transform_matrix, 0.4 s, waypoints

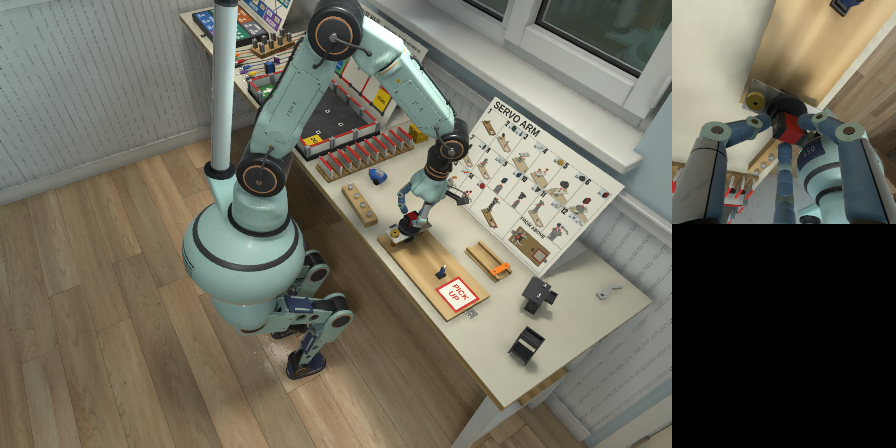R 296 -186 857, -16 9 -98, -98 -9 15, 36, tips 0 -25 146, 22 14 146, -22 14 146. Base. Camera -244 -832 1734, 29 60 -75, 91 -42 2
matrix: 0.073 -0.984 -0.162 0.296 -0.992 -0.088 0.087 -0.186 -0.100 0.155 -0.983 0.857; gripper: 0.036; thumb: 0.000 -0.025 0.146; index: 0.022 0.014 0.146; middle: -0.022 0.014 0.146
base: 0.000 0.000 0.000

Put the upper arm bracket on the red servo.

matrix: 0.073 -0.984 -0.163 0.296 -0.992 -0.088 0.088 -0.186 -0.101 0.155 -0.983 0.870; gripper: 0.038; thumb: 0.000 -0.026 0.146; index: 0.023 0.014 0.146; middle: -0.024 0.013 0.146
